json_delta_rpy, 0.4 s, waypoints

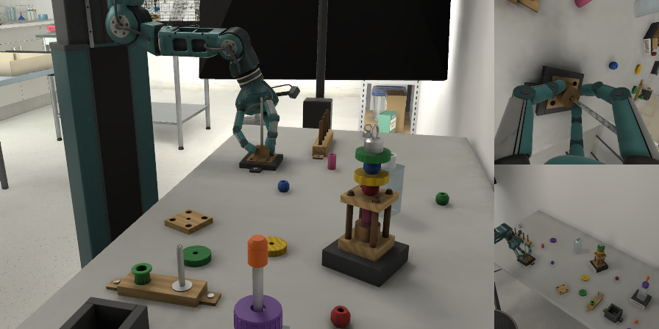R 400 132 46, 55 -28 -79, 25 -84 47, 33, tips 0 -29 152, 15 8 149, -24 14 152. Base. Camera 1193 -589 372, -72 61 -33, 65 76 -1

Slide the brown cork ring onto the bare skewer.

{"arm": {"position": {"x": -0.1, "y": 0.0, "z": 25.0}, "grip": 0.33, "thumb": {"thumb_x": 0.0, "thumb_y": -5.3, "thumb_z": 0.0}, "index": {"index_x": 12.5, "index_y": 7.2, "index_z": 2.6}, "middle": {"middle_x": -4.2, "middle_y": 3.1, "middle_z": 0.0}}, "base": {"forward": -0.1, "left": 0.0, "turn_left": 0.0}}
